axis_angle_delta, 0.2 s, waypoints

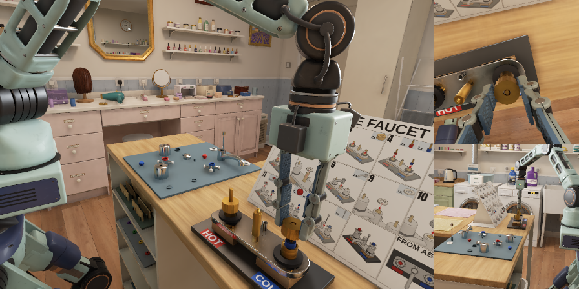R 401 -476 123, 0 -1 -100, 9 -100 1, 34. Base. Camera 90 -685 362, 55 77 -31, 82 -57 3

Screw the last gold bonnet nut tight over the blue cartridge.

position: 0.0 0.0 -0.5; gripper: 2.5
base: 0.0 0.0 0.0
